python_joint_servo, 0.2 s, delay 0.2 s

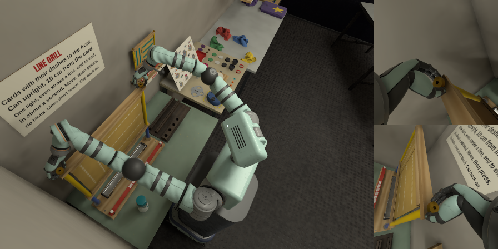R joints 101 43 -74 48 140 -85 -1, 618 -125 625, 0 0 -100, 60 80 0, 27, tips 13 19 104, 20 58 105, 5 59 105. L joints 91 25 29 31 1 -141 115, 588 434 625, -1 0 -100, 5 -100 0, 25, tips 13 -22 104, 20 -59 105, 6 -59 105. Torso joints 448. Base. Camera 65 466 1481, 21 -51 -84, -85 -52 10
right.servo_j([1.770, 0.745, -1.286, 0.839, 2.437, -1.476, -0.018])
right.gripper.move(0.027)
right.move_thumb(0.013, 0.019, 0.104)
right.move_index(0.020, 0.058, 0.105)
right.move_middle(0.005, 0.059, 0.105)
left.servo_j([1.580, 0.435, 0.513, 0.542, 0.020, -2.463, 2.006])
left.gripper.move(0.025)
left.move_thumb(0.013, -0.022, 0.104)
left.move_index(0.020, -0.059, 0.105)
left.move_middle(0.006, -0.059, 0.105)
torso.move(0.448)
base.move(0.000, 0.000, 0.000)

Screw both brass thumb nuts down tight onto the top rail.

right.servo_j([1.830, 0.808, -1.437, 1.002, 2.308, -1.310, 0.278])
right.gripper.move(0.007)
right.move_thumb(0.015, 0.040, 0.098)
right.move_index(0.019, 0.050, 0.103)
right.move_middle(0.005, 0.052, 0.102)
left.servo_j([1.440, 0.411, 0.454, 0.848, 0.180, -2.473, 1.713])
left.gripper.move(0.006)
left.move_thumb(0.014, -0.038, 0.100)
left.move_index(0.019, -0.050, 0.103)
left.move_middle(0.004, -0.049, 0.102)
torso.move(0.449)
